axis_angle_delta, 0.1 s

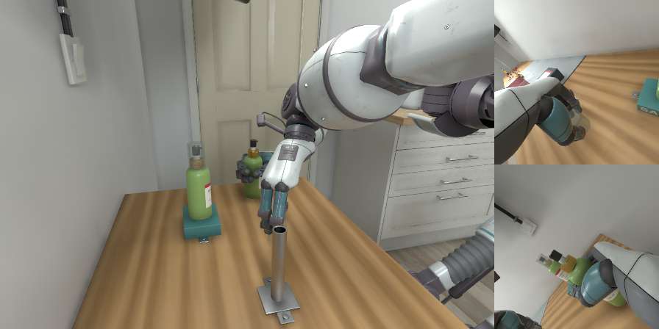R 682 -197 86, 34 94 -5, 94 -34 -4, 2, tips 21 47 150, 29 74 151, 6 64 152. L 674 45 77, 1 1 -100, -50 -87 -2, 30, tips 22 -32 153, 33 -83 155, 9 -82 154. Camera 818 545 390, -15 -93 -34, -99 16 -1

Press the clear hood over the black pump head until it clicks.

right position: 0.0 0.0 -0.1; rotation: 0.97 -0.15 -0.17 0.2; gripper: 0.0; thumb: 0.0 1.8 -0.7; index: 0.0 -1.1 -0.3; middle: 0.0 -0.4 -0.2
left position: -0.2 -4.4 3.7; rotation: 0.82 0.57 -0.03 0.1; gripper: 1.5; thumb: 0.1 -1.4 -0.3; index: -0.1 0.7 -0.2; middle: 0.0 0.7 -0.2
